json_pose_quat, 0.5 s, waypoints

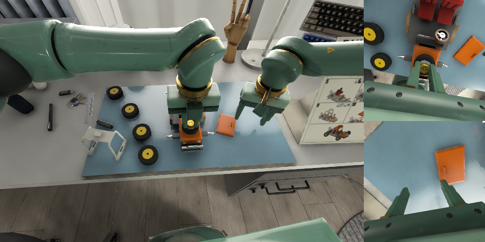R 460 -274 47, 0 0 -100, 45 89 0, 69. L 440 -73 101, 0 0 -100, -9 -100 0, 19. Base. Head -9 56. Camera 213 -12 456, 55 -9 -83, -16 -99 0
{"right": {"position": [0.460, -0.274, 0.047], "rotation": [0.002, -0.231, -0.973, 0.001], "gripper": 0.069}, "left": {"position": [0.440, -0.073, 0.101], "rotation": [0.000, -0.999, 0.044, 0.002], "gripper": 0.019}, "base": [0.000, 0.000, 0.000], "head": [-0.163, 0.977]}

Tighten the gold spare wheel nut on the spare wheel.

{"left": {"position": [0.440, -0.073, 0.102], "rotation": [0.000, -0.827, 0.563, 0.001], "gripper": 0.013}, "base": [0.000, 0.000, 0.001]}
